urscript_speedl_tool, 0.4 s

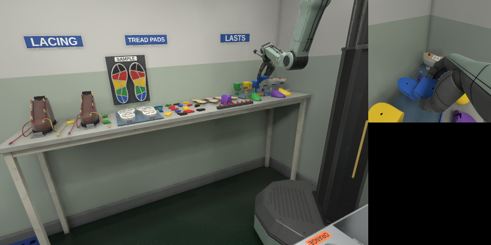R 634 140 1540, -23 90 37, 88 2 48, 57, tips 19 17 149, 31 92 150, 8 95 150, -13 51 68. Base. Camera 1111, -2 31 95, 100 7 0

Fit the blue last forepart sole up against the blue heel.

speedl(in_tool([-0.004, 0.002, 0.024, 0.00, 0.01, 0.00]), a=5)
rq_move(161)
set_thumb([0.000, 0.000, 0.000])
set_index([0.000, 0.000, 0.000])
set_middle([0.000, 0.000, 0.000])
set_ring([0.000, 0.000, 0.000])
set_base([0.000, 0.000, 0.000])
